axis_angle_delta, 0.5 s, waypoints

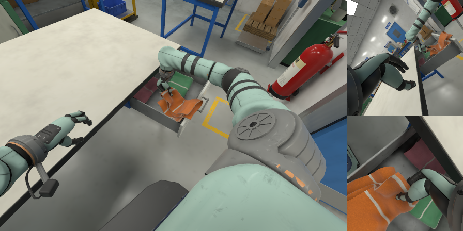R 478 -419 754, -59 -19 -78, 74 25 -62, 7, tips 12 22 106, 19 42 105, 1 42 106. L 417 -29 921, 21 -36 -91, -45 79 -42, 35, tips 13 -15 105, 17 -63 106, 3 -63 106. Base. Head -43 49. Camera 142 -55 1307, 34 -45 -83, -67 -73 12

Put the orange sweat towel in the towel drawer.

right position: 0.5 0.2 -0.9; rotation: -0.55 -0.77 0.31 0.3; gripper: 0.0; thumb: 0.2 2.9 -1.0; index: -0.3 -1.5 -0.7; middle: 0.3 -0.9 -0.5
left position: 0.0 0.0 0.0; rotation: -0.45 0.84 -0.31 0.1; gripper: 3.5; thumb: 0.0 0.0 0.0; index: 0.0 0.0 0.0; middle: 0.0 0.0 0.0
base: 0.0 0.0 0.0
head: 0.1 0.0
